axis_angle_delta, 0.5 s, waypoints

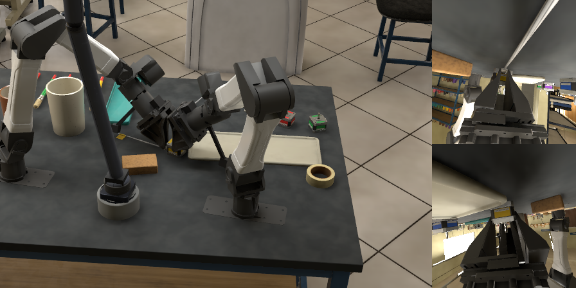R 251 -89 28, 19 76 -62, -97 25 0, 42. L 264 -40 15, -19 -70 -68, 96 -27 1, 13. Camera -1174 -436 1050, 81 14 -57, 19 -98 3

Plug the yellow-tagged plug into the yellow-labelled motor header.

right position: 0.0 0.0 0.0; gripper: 3.2
left position: 0.1 0.2 -0.1; rotation: -0.96 0.09 -0.28 1.0; gripper: 0.5
